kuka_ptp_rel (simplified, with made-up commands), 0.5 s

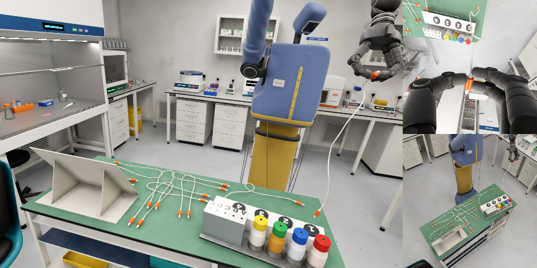R joints 143 -3 -106 98 -69 21 93, 691 248 653, 49 0 -87, -13 99 -7, 6, tips 0 -16 158, 15 12 160, -15 14 160. Torso joints 908. Base. Camera 1546 7 718, -86 -33 -38, -38 92 6

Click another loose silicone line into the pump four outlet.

PTP_REL {A1 -1.94, A2 -0.41, A3 -0.72, A4 2.20, A5 1.11, A6 -2.86, A7 2.40}
GRIP(0.0)
